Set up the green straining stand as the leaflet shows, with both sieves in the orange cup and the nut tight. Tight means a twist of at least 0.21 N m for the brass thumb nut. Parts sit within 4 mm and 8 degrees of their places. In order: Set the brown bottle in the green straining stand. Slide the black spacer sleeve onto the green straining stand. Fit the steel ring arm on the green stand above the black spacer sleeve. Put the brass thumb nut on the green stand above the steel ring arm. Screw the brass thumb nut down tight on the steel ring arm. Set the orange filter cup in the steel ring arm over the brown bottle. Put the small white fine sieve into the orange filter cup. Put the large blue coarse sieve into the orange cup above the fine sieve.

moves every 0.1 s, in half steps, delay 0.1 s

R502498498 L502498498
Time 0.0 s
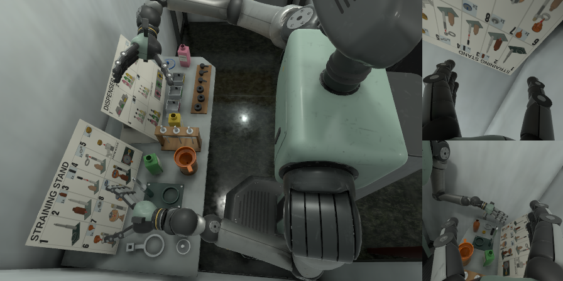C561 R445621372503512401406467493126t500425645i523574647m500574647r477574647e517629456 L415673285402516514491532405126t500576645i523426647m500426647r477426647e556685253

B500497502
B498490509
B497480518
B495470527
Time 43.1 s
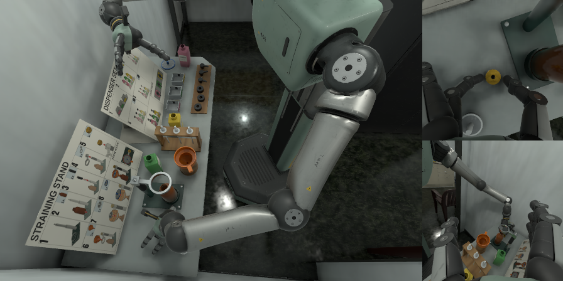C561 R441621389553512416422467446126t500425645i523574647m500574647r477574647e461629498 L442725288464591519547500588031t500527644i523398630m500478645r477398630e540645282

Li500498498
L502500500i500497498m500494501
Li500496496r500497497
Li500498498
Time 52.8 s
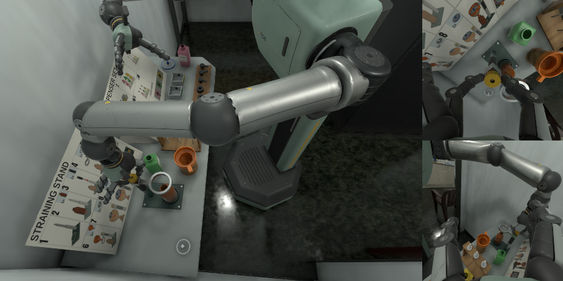C561 R441621389553512416422467446126t500425645i523574647m500574647r477574647e461629498 L425677317500600500583500555027t500523645i523398629m500478647r477398629e498588313

L504498501500614500500t500479491i500506505m500532484r500506505
L504498501498616500500i500506505m500530485r500506505
L504498501498616500500t500478491i500506505m500531485r500506505
L504496501500618498500i500507505r500507505e497476520
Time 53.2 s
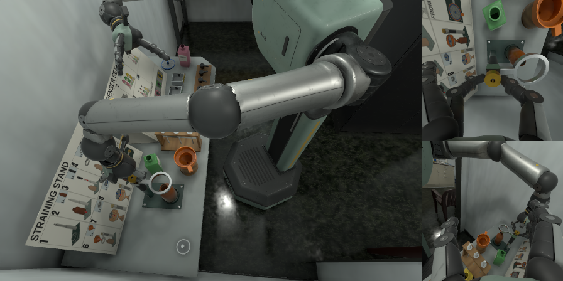C561 R441621389553512416422467446126t500425645i523574647m500574647r477574647e461629498 L425678316500600500596500473023t500521644i523404634m500481645r477404634e498583314

L504496499500618498500i500507504r500507505e498484516
L504496499498614498500i500507504r500507504e496496514
L504496499498610500500i500507504r500507504e495504507
L504498499498612500500i500507504r500507504e495506507
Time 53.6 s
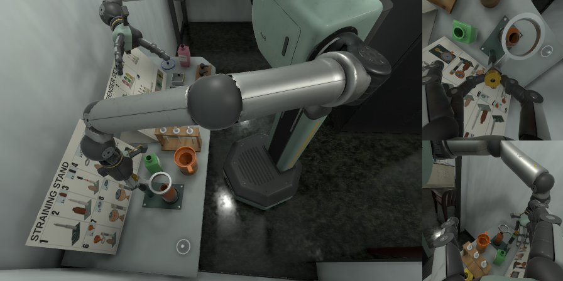C561 R441621389553512416422467446126t500425645i523574647m500574647r477574647e461629498 L425678317500600500541500409022t500521644i523412639m500481646r477412640e499579316

L504498499498612498500i500506503r500507504e495508509
L504496499498614498500i500506503r500506503e493510509
L504498499498610498500i500505503e495508507
L504498499498610498500e497504508
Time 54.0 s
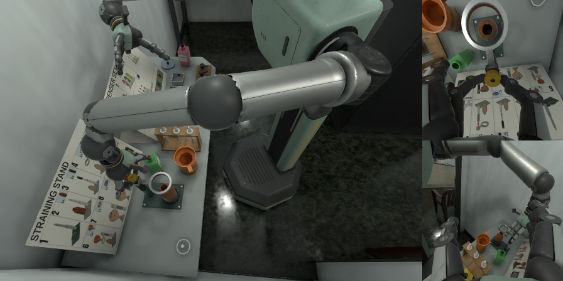C561 R441621389553512416422467446126t500425645i523574647m500574647r477574647e461629498 L425678317500600500468500405022t500521644i523418643m500481646r477419644e498579316

L504496499498612500500r500502501e495504507
L504498499500614500500e495508503
L504498499500612498500e495508507
L504496499498612498500e495506509
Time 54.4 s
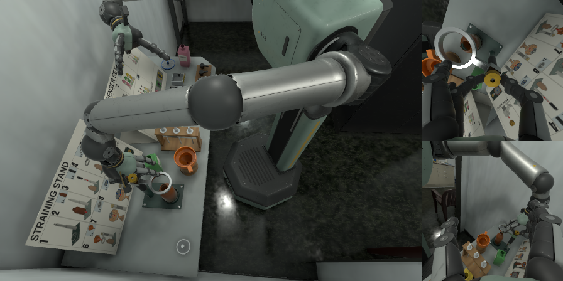C561 R441621389553512416422467446126t500425645i523574647m500574647r477574647e461629498 L425678317500600500405500470022t500521644i523422645m500481646r477422645e499579315

L502496498498614500500e495506507
L502498498498614500500e497504506
L504496499500612500500e497502506
L502496498500610500500e498506502
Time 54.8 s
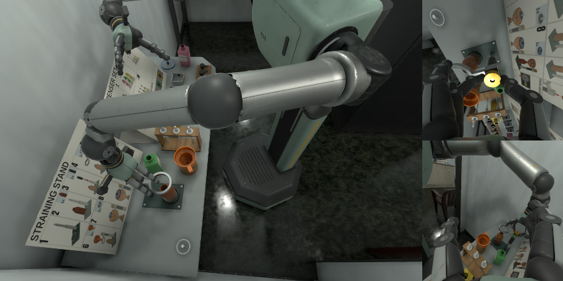C561 R441621389553512416422467446126t500425645i523574647m500574647r477574647e461629498 L425678317500600500415501552022t500521644i523422645m500481646r477422645e498578316

L502498498500612500500e498506502
L502498498498612500500e497500508
L502496498498600500500
L502496498500560500500
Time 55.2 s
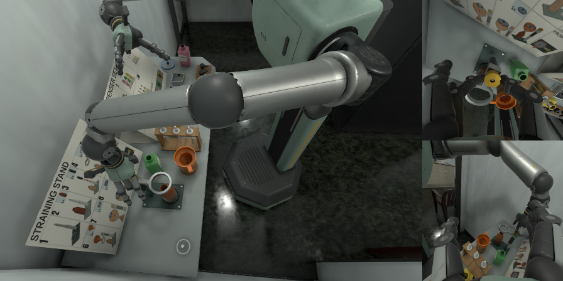C561 R441621389553512416422467446126t500425645i523574647m500574647r477574647e461629498 L425678317500600500481500598022t500521644i523422645m500481646r477422645e499578316

L502496498500520500500
hold
hold
L502498498500494500500t500485495m500523491
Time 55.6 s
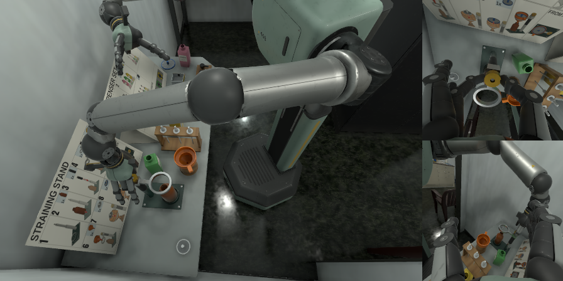C561 R441621389553512416422467446126t500425645i523574647m500574647r477574647e461629498 L425678317500600500499500600022t500521644i523422645m500481646r477422645e499576317

L502498498500486500500t500496499m500507498e496518499
L502498498500472502500t500501500m500499500e495528493
L502498498502454502500e493536493
L504498499502424500500
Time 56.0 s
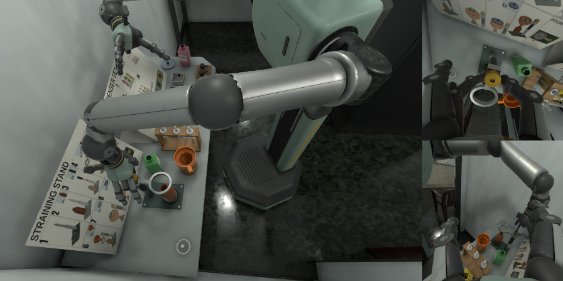C561 R441621389553512416422467446126t500425645i523574647m500574647r477574647e461629498 L425678317500600500484500599026t500523645i523422645m500479646r477422645e499579315

L506500499502398500500t500500499m500500499
L506500501500388502500t500502500m500498500
L506500501500386502500m500498500
L508498501502386502500t500502500
